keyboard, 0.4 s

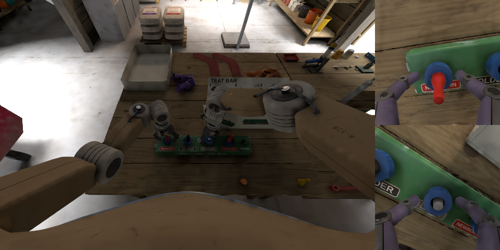R 112 657 331, 0 100 0, 87 0 49, 60, tips 0 -39 146, 0 38 146. L -109 656 332, -1 100 0, 99 1 -11, 60, tips 0 39 146, 0 -38 146. Base. Head 0 57. Camera 738, 0 84 54, 100 0 0

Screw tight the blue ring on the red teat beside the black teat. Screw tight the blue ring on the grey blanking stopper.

R> w1 e1 x11 thumb 0 6 0 index 0 -5 0 L> e1 x11 thumb 0 -6 0 index 0 5 0
